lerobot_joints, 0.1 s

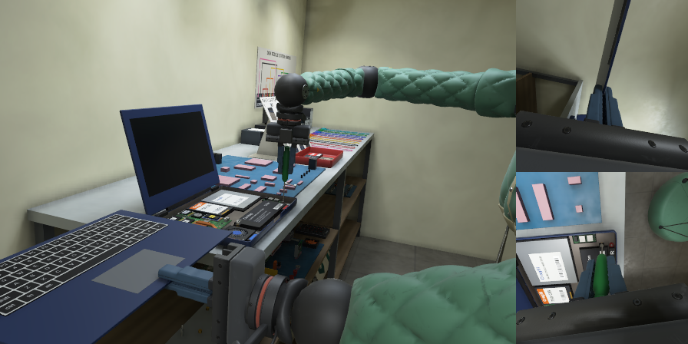R joints 93 29 -95 109 -89 86 -19, 695 11 110, 0 0 -100, -99 -15 0, 17. L joints 62 97 -94 122 -58 -40 50, 654 613 89, 100 0 0, 0 0 100, 3. Torso joints 607. Base. Camera 392 999 343, 35 -91 -23, -93 -37 6
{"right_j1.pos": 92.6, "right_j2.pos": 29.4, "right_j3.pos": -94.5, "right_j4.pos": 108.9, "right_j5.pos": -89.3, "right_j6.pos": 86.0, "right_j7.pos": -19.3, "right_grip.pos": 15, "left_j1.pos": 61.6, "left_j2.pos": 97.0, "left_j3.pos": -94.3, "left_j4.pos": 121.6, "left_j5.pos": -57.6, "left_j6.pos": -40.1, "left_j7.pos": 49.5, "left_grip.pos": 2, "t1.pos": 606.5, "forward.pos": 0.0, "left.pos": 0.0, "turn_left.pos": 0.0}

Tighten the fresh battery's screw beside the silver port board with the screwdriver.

{"right_j1.pos": 92.7, "right_j2.pos": 29.4, "right_j3.pos": -94.2, "right_j4.pos": 108.8, "right_j5.pos": -89.1, "right_j6.pos": 86.5, "right_j7.pos": -47.6, "right_grip.pos": 0, "left_j1.pos": 61.8, "left_j2.pos": 97.1, "left_j3.pos": -94.2, "left_j4.pos": 121.7, "left_j5.pos": -57.8, "left_j6.pos": -40.3, "left_j7.pos": 49.8, "left_grip.pos": 0, "t1.pos": 602.3, "forward.pos": 0.0, "left.pos": 0.0, "turn_left.pos": 0.0}
